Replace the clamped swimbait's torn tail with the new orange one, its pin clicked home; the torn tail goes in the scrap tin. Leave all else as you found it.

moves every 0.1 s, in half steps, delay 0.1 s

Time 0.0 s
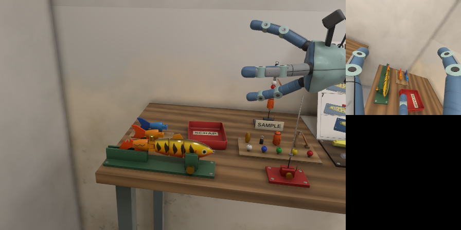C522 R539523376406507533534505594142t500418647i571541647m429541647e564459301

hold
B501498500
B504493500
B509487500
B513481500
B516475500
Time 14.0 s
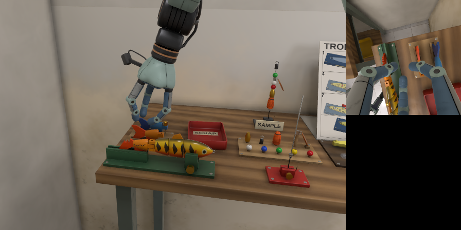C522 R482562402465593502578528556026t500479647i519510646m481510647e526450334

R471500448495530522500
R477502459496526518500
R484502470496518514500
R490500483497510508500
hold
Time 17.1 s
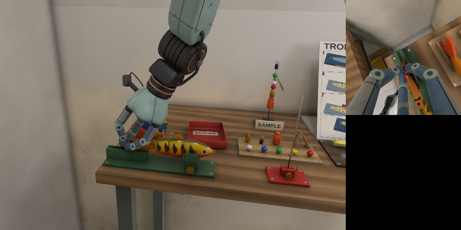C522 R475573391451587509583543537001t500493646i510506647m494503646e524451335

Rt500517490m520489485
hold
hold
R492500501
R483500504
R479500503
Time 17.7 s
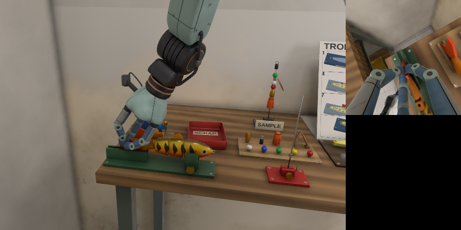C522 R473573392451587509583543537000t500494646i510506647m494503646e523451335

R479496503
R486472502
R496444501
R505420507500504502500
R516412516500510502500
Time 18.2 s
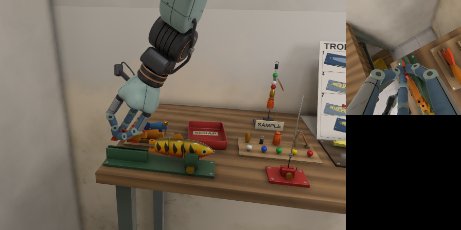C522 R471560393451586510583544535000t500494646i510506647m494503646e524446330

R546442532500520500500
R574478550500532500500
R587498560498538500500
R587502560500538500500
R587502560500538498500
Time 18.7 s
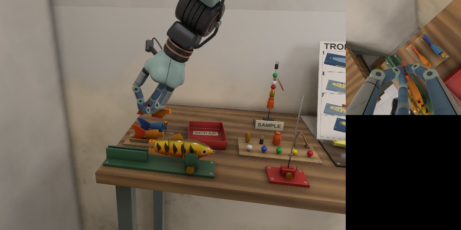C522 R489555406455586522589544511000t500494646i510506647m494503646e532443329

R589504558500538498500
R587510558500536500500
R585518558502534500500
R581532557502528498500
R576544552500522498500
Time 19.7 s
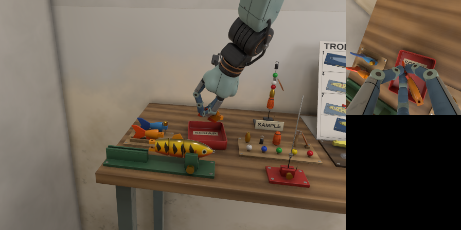C522 R523566429468587538586543475000t500494646i510506647m494503646e543453342

hold
R498522498
R496542497
R498554498
R498552500
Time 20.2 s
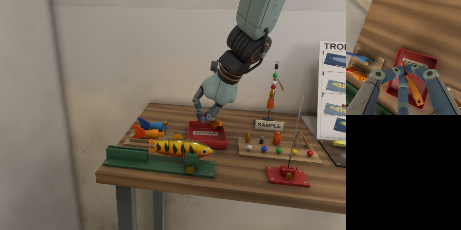C522 R523574429468587538587543475000t500494646i510506647m494503646e542457345

R500540500502500498500
R500524500t500512493i482489488m515492489
R500512498500500500500t500504498i494496497m505497497
Rt500499500i501500500m499500500
Rt500497500i503501500m498502500
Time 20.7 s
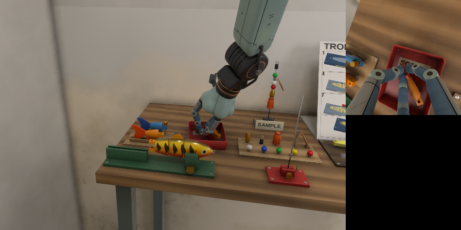C522 R523580429468587539587543475004t500492646i512507648m493503646e542460348

Rt500495500i504502500m496503500
Rt500489500i508505499m491506500
Rm491506500
Ri503502499
hold
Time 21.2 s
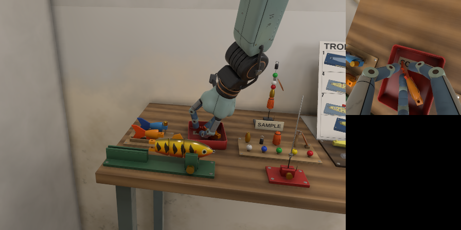C522 R523580429468587539587543475024t500481646i518511647m483509646e542460348

Rt500499500i499499500
Ri499499500
hold
hold
hold
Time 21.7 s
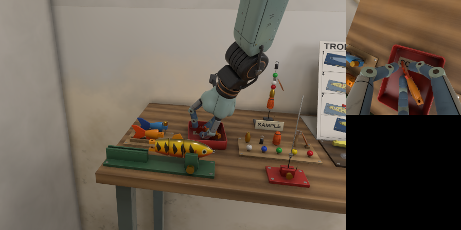C522 R523580429468587539587543475024t500480646i517510647m483510646e542460348

hold
hold
R500472500
R498444500500498500500
R484426496502492502500
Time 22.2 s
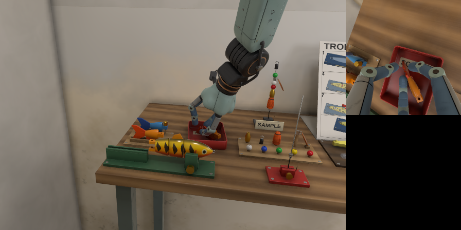C522 R523574429468587538587543476024t500480646i517510647m483510646e542457345

R465424489503484506500
R444448482505474509500
R432484479505468511500
R424502478506466513500
R422504478506464513500
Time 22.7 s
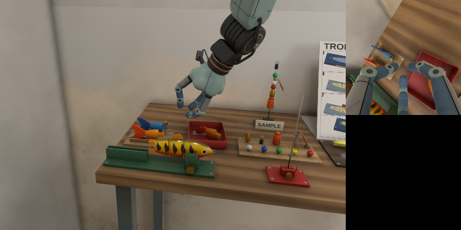C522 R507563424453582533586551498024t500480646i517510647m483510646e540452341

R422504478506464513500
R424504478506464513500
R424506478506464513500
R428506478506466513500
R440504482507472511500
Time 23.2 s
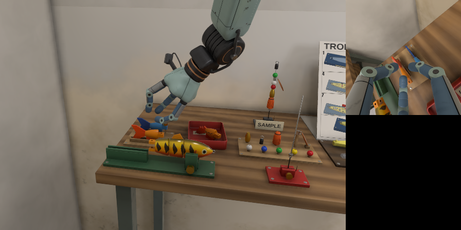C522 R486564417435574519575559529024t500480646i517510647m483510646e534457344

R455502488505480509500
R475500493501488506500
hold
R500502500
hold
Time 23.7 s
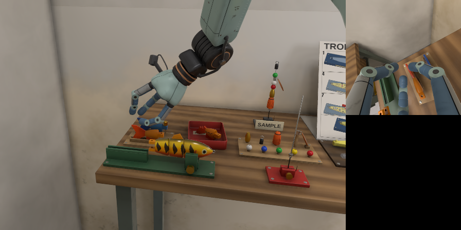C522 R480565416430570514569561538024t500480646i517510647m483510646e533460346

R500504500
R500518500500498500500
R500536502
R500540502500498500500
R500538502500498500500
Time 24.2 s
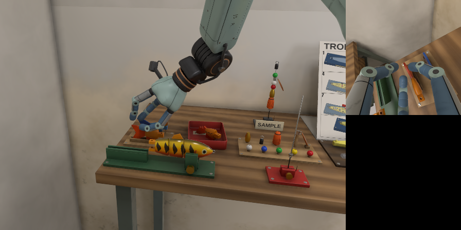C522 R480571416430571513569561539024t500480646i517510647m483510646e532464349

R500532500
R500530500
R500518500
hold
hold
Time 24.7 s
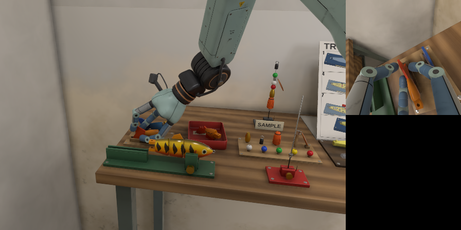C522 R480577416430570512569561539024t500480646i517510647m483510646e532468351

Rt500504500i496497500m503498500
hold
Rt500504500i496497500m504498500
Rt500505500i495498500m504498500
Ri495498500m504498500
Rt500504500i495498500m504498500
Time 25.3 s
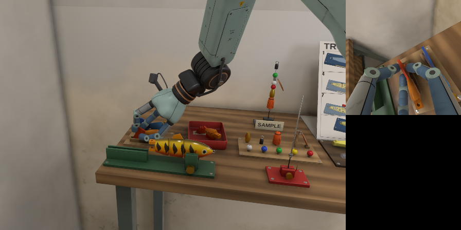C522 R480577416430571512569561539011t500487646i512507647m487507646e532468351

Rt500505500i495497500m504498500
Rt500499500i499499499m504498500
Rt500499500m504498500
Ri500500499m505497500
Rm503499500
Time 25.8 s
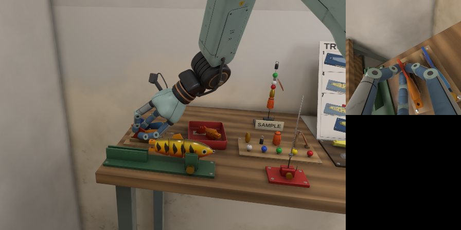C522 R480577416430571512569561539008t500487647i511506647m491505647e532468351

Rt500508496i488494494m510495494
Rt500516491i479488486m519490485
Rt500521488i472485479m525486479
Rt500518489m523489481
Ri474485480m522490483
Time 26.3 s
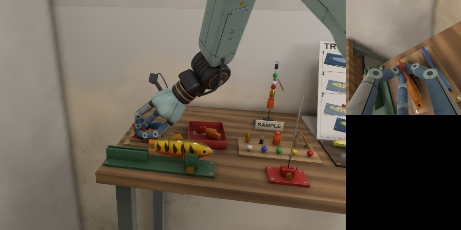C522 R480577416430571512569561539000t500492644i509505646m494501645e532468351

Rm522489483
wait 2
R500484500
R500468498
R495448489
R487438476
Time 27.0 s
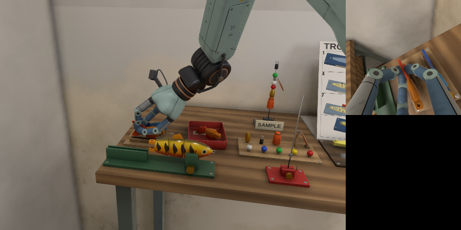C522 R479570415430570512569561539000t500492644i509505646m494501645e532463348

R472454450498500498500
R458480424496500497500
R452494417496500497500
R456500422496498497500
R471514446496498497500
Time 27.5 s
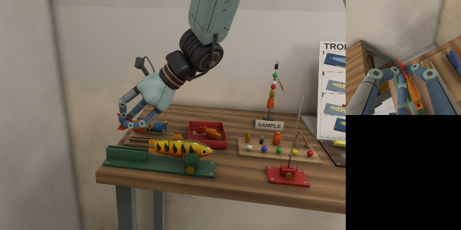C522 R469564397432572511570561538000t500492644i509505646m494501645e527452337

R484524470
R493518489
hold
hold
R500500500
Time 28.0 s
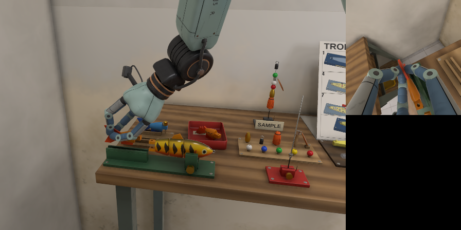C522 R467567393432573510570561537000t500492644i509505646m494501645e525452337

R500502500
R498512500502500498500
R498520502503498496500
R500520500503498496500
R504512501
R508506501
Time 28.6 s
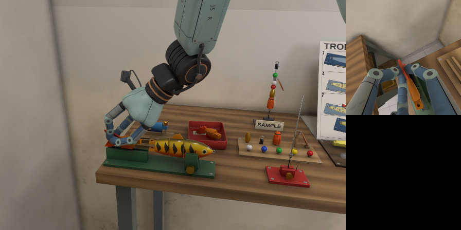C522 R467571393433574511571559539000t500492644i509505646m494501645e524454338

R512504502i475485481
R512504502502500500500
R512504502504500499500
R511504495506500499500
R507502491510500499500
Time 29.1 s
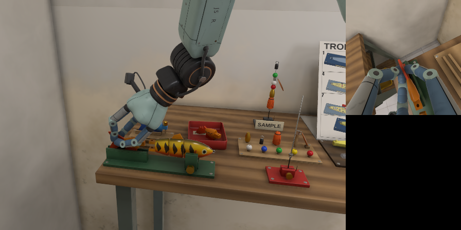C522 R470572393434574513571557541000t500492645i509505646m494501645e525454338

R505502493510500497500
R505502495506500497500
R504502497
hold
R500502500500500500500
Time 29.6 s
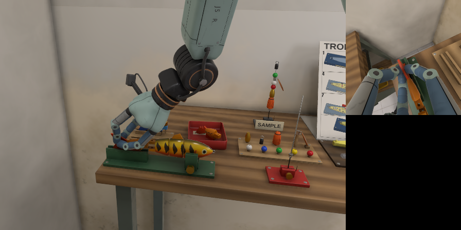C522 R471572392435574517572554544000t500492645i509505646m494501645e525453337

hold
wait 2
R504502499
R508502497
R512502498
R512502498
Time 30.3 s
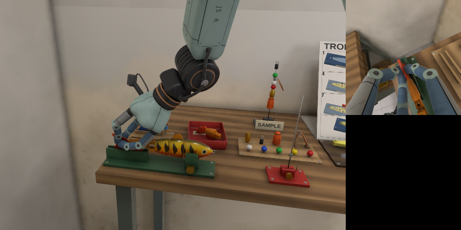C522 R472572392434574517572554544000t500492645i509505646m494501644e526452337

R512502498500500500500
R510502497
R508502497
hold
hold
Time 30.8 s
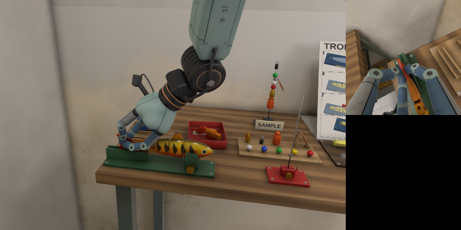C522 R475572391434573517572554544000t500492645i509505646m494501644e527452337

hold
hold
R502502498
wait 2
R502502500
hold
R500500500
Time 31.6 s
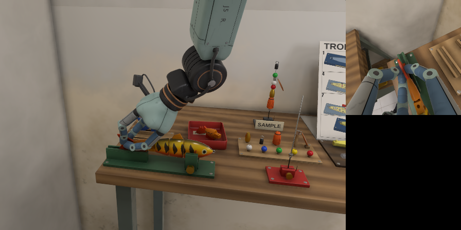C522 R475572391434573517572554544000t500492645i509505646m494501644e527452337

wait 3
R500500500
hold
hold
Rt500516490m522490483
Rt500515490i476486482m521491484
Rt500506496i488493493m510497494
Rt500498500i500500501m499502500
Rt500495500i502501500m496504500
Rt500494500i503502500m495505501
Rt500490500i506504499m491508501
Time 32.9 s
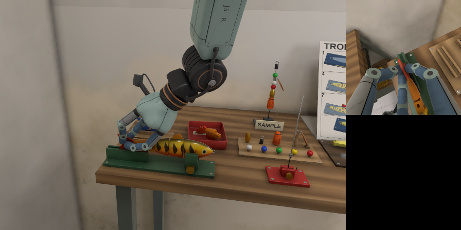C522 R475572391434574517572554544009t500487644i512507647m490504645e527452337

Rt500492501i506504499m490508501
Ri505503500m493505501
Rt500499501i502501500m497502501
R500484500t500500501
R502460500t500498501i502501500m498502501
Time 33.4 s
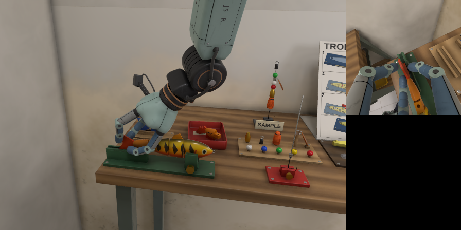C522 R475570391434574517572554544024t500480646i517510646m482510646e527451336

R507448511501496494500t500496501i504502501m497502501
R516450528500488482500m498501500
R524468546499484474500i502501500
R527486554498482469500m499500500
R527502554498482467500
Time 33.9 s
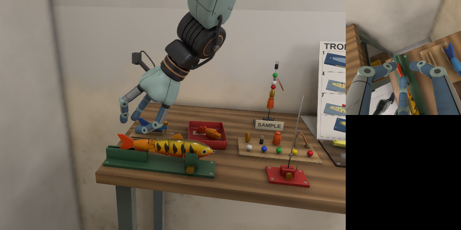C522 R480561399446584510575542551030t500476647i520511646m480511647e529448333

R527504552500482468500
R527506552500482470500
R527506552500482470500
R529506552500482468500
R530504550500482468500
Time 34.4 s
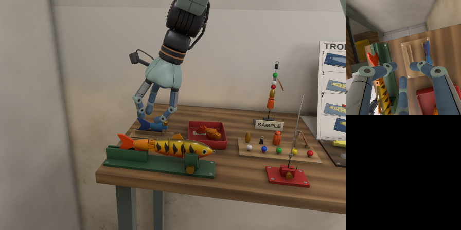C522 R489563415474597502574518565031t500476647i520511646m480511647e526457341

R527504552500482468500
R525504552500480468500
R524506546502484472500
R520504535501488478500
R512502520500492486500
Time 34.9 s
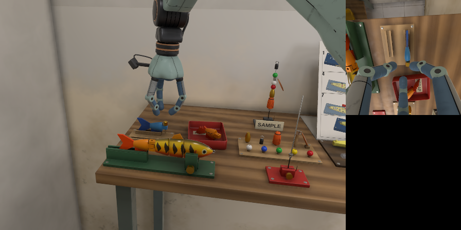C522 R496564426497600500566502575031t500476647i520511646m480511647e523469349

hold
R500500502
hold
hold
R500510498
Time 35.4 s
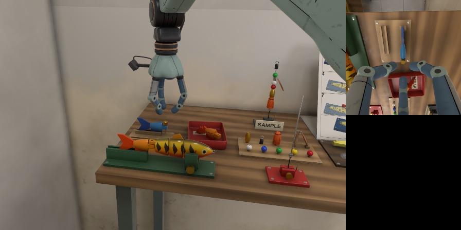C522 R496564427500600500565500576031t500476647i520511646m480511647e522471350

R500526498
R500534498
R500534500502500500500
R500528500
R500524498
